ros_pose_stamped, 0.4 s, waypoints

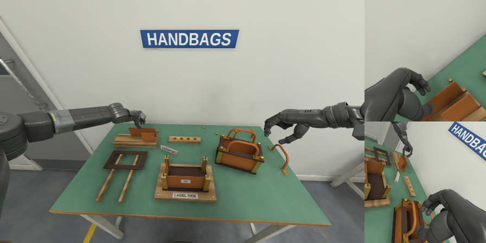R 419 -312 1102, 13 12 -98, 70 69 18, 31, tips 15 23 125, 24 70 126, 6 69 125, -10 40 66, -21 39 59. L 655 278 941, 17 -1 -99, -98 8 -17, 22, tips 15 -28 124, 24 -65 125, 6 -65 125, -10 -40 66, -22 -39 59. Base. Camera 96 3 1408, 79 4 -61, 4 -100 0
right_pose: {position: {x: 0.4187, y: -0.3118, z: 1.1017}, orientation: {x: 0.382, y: 0.920, z: 0.082, w: 0.034}}
right_gripper: {position: 0.0314}
right_thumb: {thumb_x: 0.0146, thumb_y: 0.0233, thumb_z: 0.1246}
right_index: {index_x: 0.0240, index_y: 0.0699, index_z: 0.1256}
right_middle: {middle_x: 0.0058, middle_y: 0.0695, middle_z: 0.1250}
right_ring: {ring_x: -0.0102, ring_y: 0.0401, ring_z: 0.0661}
right_little: {little_x: -0.0212, little_y: 0.0395, little_z: 0.0590}
left_pose: {position: {x: 0.6552, y: 0.2782, z: 0.9408}, orientation: {x: -0.677, y: 0.731, z: -0.062, w: 0.057}}
left_gripper: {position: 0.0223}
left_thumb: {thumb_x: 0.0147, thumb_y: -0.0278, thumb_z: 0.1243}
left_index: {index_x: 0.0236, index_y: -0.0653, index_z: 0.1254}
left_middle: {middle_x: 0.0061, middle_y: -0.0650, middle_z: 0.1253}
left_ring: {ring_x: -0.0098, ring_y: -0.0404, ring_z: 0.0658}
left_little: {little_x: -0.0216, little_y: -0.0390, little_z: 0.0592}
base: {forward: 0.0000, left: 0.0000, turn_left: 0.000}

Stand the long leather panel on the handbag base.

right_pose: {position: {x: 0.4186, y: -0.3117, z: 1.1016}, orientation: {x: 0.382, y: 0.920, z: 0.082, w: 0.035}}
right_thumb: {thumb_x: 0.0146, thumb_y: 0.0234, thumb_z: 0.1247}
right_index: {index_x: 0.0233, index_y: 0.0703, index_z: 0.1256}
right_middle: {middle_x: 0.0058, middle_y: 0.0695, middle_z: 0.1249}
right_little: {little_x: -0.0209, little_y: 0.0395, little_z: 0.0591}
left_pose: {position: {x: 0.6679, y: 0.2867, z: 0.9382}, orientation: {x: -0.703, y: 0.706, z: -0.059, w: 0.058}}
left_thumb: {thumb_x: 0.0148, thumb_y: -0.0278, thumb_z: 0.1243}
left_index: {index_x: 0.0236, index_y: -0.0654, index_z: 0.1254}
left_middle: {middle_x: 0.0061, middle_y: -0.0642, middle_z: 0.1254}
left_ring: {ring_x: -0.0099, ring_y: -0.0403, ring_z: 0.0654}
left_little: {little_x: -0.0208, little_y: -0.0391, little_z: 0.0586}
base: {forward: -0.0001, left: 0.0001, turn_left: 0.000}
